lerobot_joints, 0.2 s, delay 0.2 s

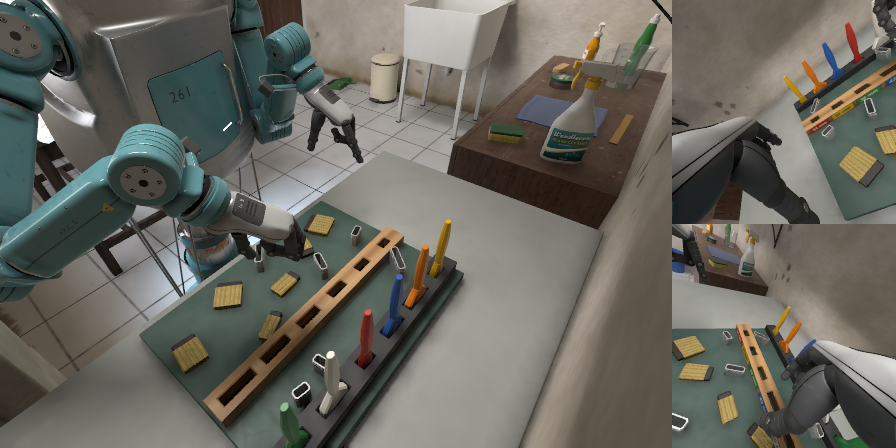R joints 32 45 -19 120 59 -84 19, 452 -220 171, -13 17 -98, 91 41 -5, 35, tips 15 12 124, 16 80 125, 6 44 74. L joints 20 -7 -30 134 -19 -115 18, 400 88 172, 0 0 -100, -100 0 0, 72, tips 15 12 123, 16 -106 124, 6 -44 74. Torso joints 327. Base. Camera 714 -502 562, -35 66 -67, 89 45 -3
{"right_j1.pos": 31.8, "right_j2.pos": 44.9, "right_j3.pos": -18.7, "right_j4.pos": 120.0, "right_j5.pos": 59.1, "right_j6.pos": -83.8, "right_j7.pos": 19.4, "right_grip.pos": 37, "right_thumb_x.pos": 15.3, "right_thumb_y.pos": 11.8, "right_thumb_z.pos": 124.4, "right_index_x.pos": 15.7, "right_index_y.pos": 80.2, "right_index_z.pos": 125.2, "right_middle_x.pos": 5.9, "right_middle_y.pos": 43.8, "right_middle_z.pos": 74.5, "left_j1.pos": 20.0, "left_j2.pos": -6.6, "left_j3.pos": -29.8, "left_j4.pos": 134.1, "left_j5.pos": -18.5, "left_j6.pos": -115.3, "left_j7.pos": 17.7, "left_grip.pos": 75, "left_thumb_x.pos": 15.2, "left_thumb_y.pos": 12.3, "left_thumb_z.pos": 123.0, "left_index_x.pos": 15.7, "left_index_y.pos": -105.5, "left_index_z.pos": 123.8, "left_middle_x.pos": 5.9, "left_middle_y.pos": -43.8, "left_middle_z.pos": 74.5, "t1.pos": 327.0, "forward.pos": 0.0, "left.pos": 0.0, "turn_left.pos": 0.0}

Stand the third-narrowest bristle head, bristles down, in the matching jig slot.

{"right_j1.pos": 31.2, "right_j2.pos": 37.6, "right_j3.pos": -24.8, "right_j4.pos": 110.5, "right_j5.pos": 66.4, "right_j6.pos": -77.8, "right_j7.pos": 4.1, "right_grip.pos": 27, "right_thumb_x.pos": 15.2, "right_thumb_y.pos": 15.6, "right_thumb_z.pos": 124.1, "right_index_x.pos": 14.8, "right_index_y.pos": 77.7, "right_index_z.pos": 124.8, "right_middle_x.pos": 6.9, "right_middle_y.pos": 43.9, "right_middle_z.pos": 74.5, "left_j1.pos": 20.0, "left_j2.pos": -6.6, "left_j3.pos": -29.8, "left_j4.pos": 134.0, "left_j5.pos": -18.5, "left_j6.pos": -115.3, "left_j7.pos": 17.7, "left_grip.pos": 75, "left_thumb_x.pos": 15.2, "left_thumb_y.pos": 12.0, "left_thumb_z.pos": 123.1, "left_index_x.pos": 15.8, "left_index_y.pos": -105.7, "left_index_z.pos": 124.2, "left_middle_x.pos": 6.6, "left_middle_y.pos": -43.4, "left_middle_z.pos": 74.9, "t1.pos": 327.1, "forward.pos": 0.0, "left.pos": -0.2, "turn_left.pos": 0.0}
